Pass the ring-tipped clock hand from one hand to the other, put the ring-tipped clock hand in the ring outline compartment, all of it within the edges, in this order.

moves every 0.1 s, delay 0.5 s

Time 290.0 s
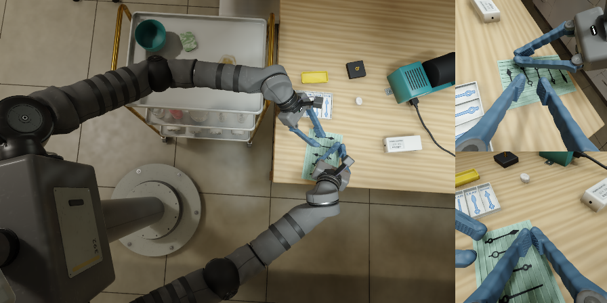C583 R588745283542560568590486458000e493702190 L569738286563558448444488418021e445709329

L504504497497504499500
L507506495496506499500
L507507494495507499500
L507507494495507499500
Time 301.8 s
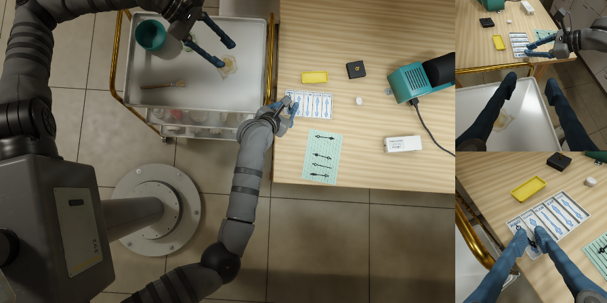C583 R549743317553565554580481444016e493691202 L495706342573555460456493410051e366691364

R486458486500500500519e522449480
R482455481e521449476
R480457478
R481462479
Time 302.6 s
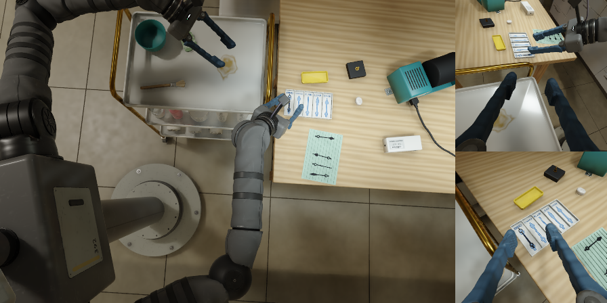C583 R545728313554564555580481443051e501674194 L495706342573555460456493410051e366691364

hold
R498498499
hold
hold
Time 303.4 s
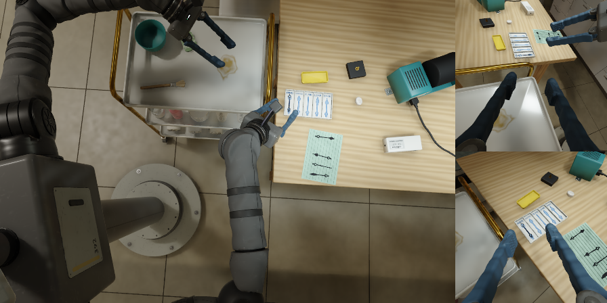C583 R538716306554564555580481444051e504666187 L495706342573555460456493410051e366691364

hold
hold
hold
hold
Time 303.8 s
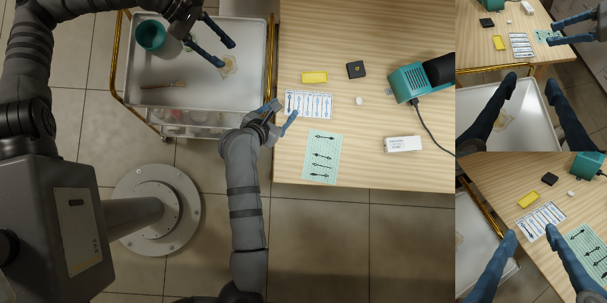C583 R538716306553564555580481444051e504666187 L495706342573555460456493410051e366691364

hold
hold
hold
hold
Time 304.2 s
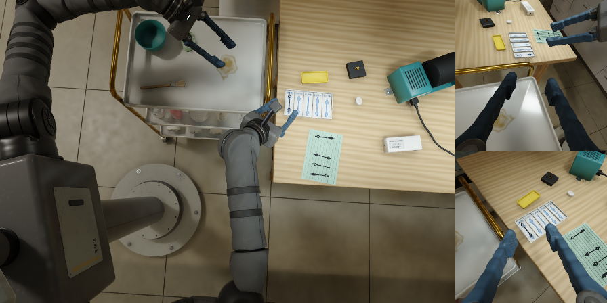C583 R538716306553564555580481444051e504666187 L495706342573555460456493410051e366691364

done
